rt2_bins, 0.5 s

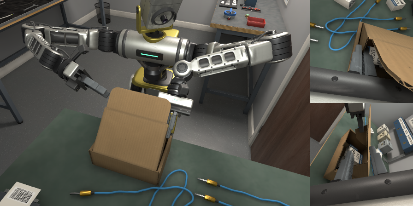R 411 -66 1057, 18 94 -29, 56 15 82, 32. L 459 157 984, 78 -4 -63, -2 -100 4, 2. Base. Camera 874 210 1495, -72 -16 -68, -26 96 4

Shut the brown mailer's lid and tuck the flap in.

0 131 141 133 171 152 131 214 128 128 128 128 128 128 255 128 128 128
